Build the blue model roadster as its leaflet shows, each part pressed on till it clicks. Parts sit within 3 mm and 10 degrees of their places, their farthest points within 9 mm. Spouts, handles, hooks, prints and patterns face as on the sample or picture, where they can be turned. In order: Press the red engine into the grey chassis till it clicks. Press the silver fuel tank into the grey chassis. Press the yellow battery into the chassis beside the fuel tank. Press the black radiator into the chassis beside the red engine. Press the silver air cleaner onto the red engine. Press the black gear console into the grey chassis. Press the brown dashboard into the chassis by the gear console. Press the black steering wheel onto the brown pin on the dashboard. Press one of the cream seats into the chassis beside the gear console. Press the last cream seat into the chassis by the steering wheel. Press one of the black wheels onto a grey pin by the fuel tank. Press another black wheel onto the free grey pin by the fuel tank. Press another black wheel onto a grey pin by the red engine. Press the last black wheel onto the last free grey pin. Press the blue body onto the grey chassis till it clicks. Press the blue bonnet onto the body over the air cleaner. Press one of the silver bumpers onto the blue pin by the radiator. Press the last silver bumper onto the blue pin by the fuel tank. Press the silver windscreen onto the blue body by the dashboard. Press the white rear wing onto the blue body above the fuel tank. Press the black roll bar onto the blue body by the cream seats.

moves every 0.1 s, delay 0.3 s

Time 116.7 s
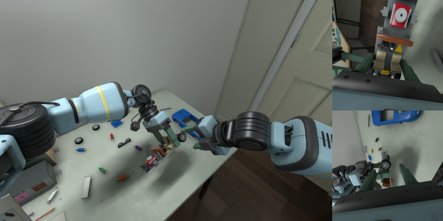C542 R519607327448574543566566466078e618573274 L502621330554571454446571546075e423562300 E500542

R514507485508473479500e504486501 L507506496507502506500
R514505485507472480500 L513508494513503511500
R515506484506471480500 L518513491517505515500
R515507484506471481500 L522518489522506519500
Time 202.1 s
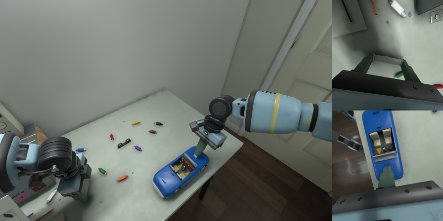C542 R528632328472594478439500579000e600556293 L426641300499600500479500598076e365557264 E500542

L539466501500493500500
L548477501500491500500
L556488503500490500500
L561497503500489499500e547502542
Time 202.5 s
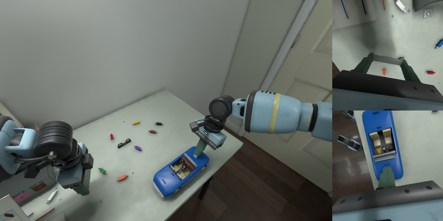C542 R528632328472594478439500579000e600556293 L434626301500600500473500596076e368552268 E500542

Re499498501 L563500502500489499500e552503539
L563501502500489499500e556505534
L562503502500489499500
L558507502500490499500
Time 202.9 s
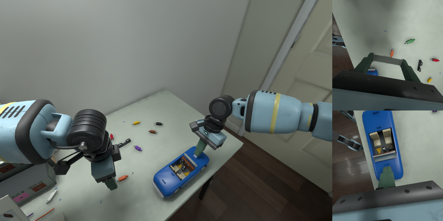C542 R528632328472594478439500579000e600555293 L461619302499600500457500590076e390552289 E500542

L547511502501492499500
L535515502501493499500
L520516501
L509515501500499500500
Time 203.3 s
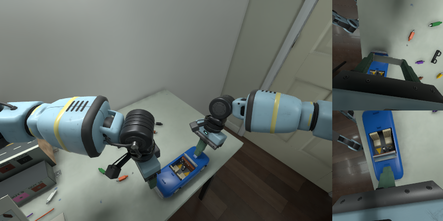C542 R528632328472594478439500579000e599555293 L487621303500600499444500583076e413556299 E500542

L503510501
L501505501
hold
L499501500
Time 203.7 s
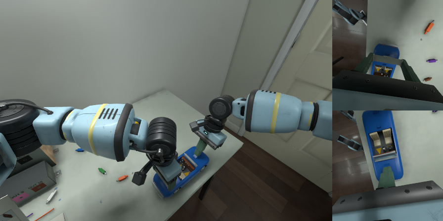C542 R528632328472594478439500579000e600555293 L495628303500600500439500580076e420560300 E500542

hold
hold
hold
L500503500500499500500
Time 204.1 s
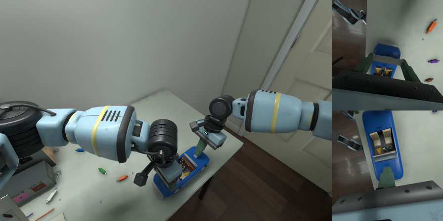C542 R528632328472594478439500579000e600555293 L495629303500600500440500580076e420560300 E500542

L501505500
L501507500499500501500
L500507500
L500508500
L500510500
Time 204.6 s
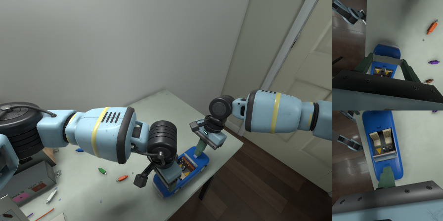C542 R528632328472594478439500579000e600555293 L495630303500600500439500579076e420561300 E500542

L500509500
L500508500
hold
hold
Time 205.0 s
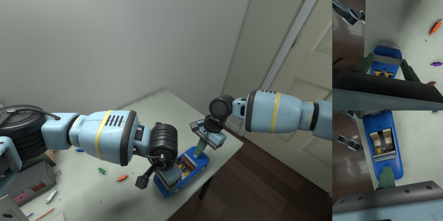C542 R528632328472594479439500579000e600555293 L495633303499600499439500579076e421563300 E500542

L500504500
L500501500500500500510
L500501500500500499509
hold
hold
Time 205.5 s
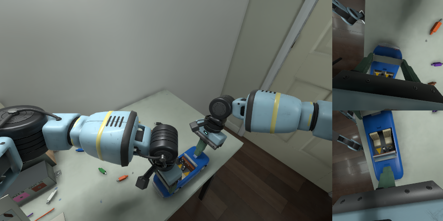C542 R528632328472594479439500579000e600555293 L495633303499600499439500579076e421563300 E500542

L500499501
hold
L500499501
R500500500 L500496500
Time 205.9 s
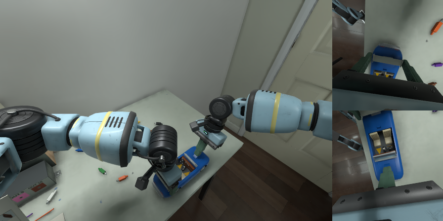C542 R528632328472594478439500579000e600555293 L495633303500600500439500579085e420563300 E500542

R500496500 L500491500
R500489500 L498483502500501500500
R500485500 L496476504500504500495e496482501
R500488499 L490476510500510500500
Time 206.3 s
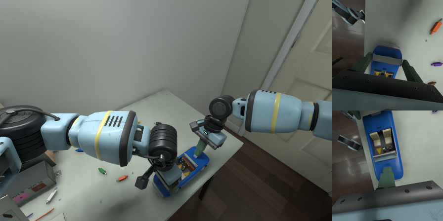C542 R528631328472594478439500579000e600554293 L495632303500600500439500579085e420562300 E500542

R501493499 L482479518499517501500
L473488527499525501500
R500499501 L468494533500531500500
L464498536500534500500
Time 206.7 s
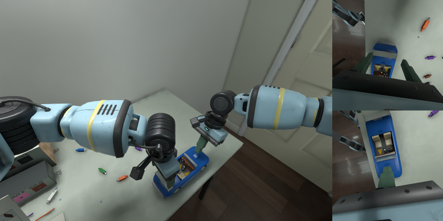C542 R528627328472594478439500579000e600552293 L492623307500600500448500586080e415555300 E500542

L463499537500535500500
L463502538500536500500
L463505538500536500500
L463510538500536500500
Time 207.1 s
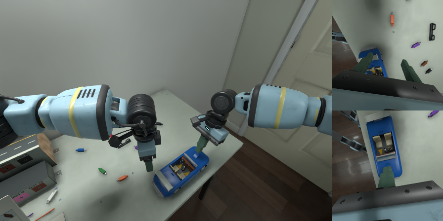C542 R528626328472594478439500579000e601552293 L477620321500600500493500600080e405553297 E500542

L464516537500536500500
L466521534500534500500
L470523530501530500500
L479517521501521500500
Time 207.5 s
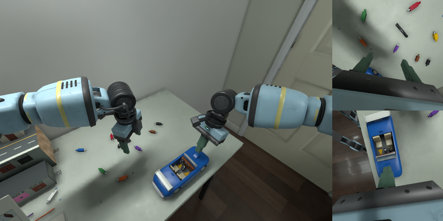C542 R528626328472594478439500579000e601552293 L463622336500600499539500592080e400553295 E500542

L490510511500511500500
L497503505500505500500
hold
L500500500
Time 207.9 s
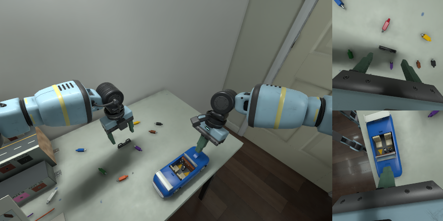C542 R528626328472594478439500579000e601552292 L449631349500600500575500566080e400558294 E500542

hold
hold
L500505499
L500511499501500501500
L500519499
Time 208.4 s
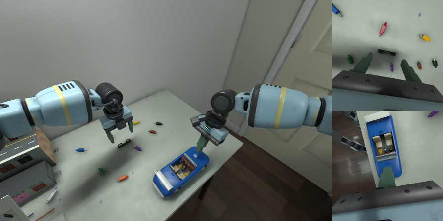C542 R528626328472594478439500579000e601552293 L449632350500600500577500564080e400558294 E500542

L500523499
L500523499500501500500
L500519499
L500513499
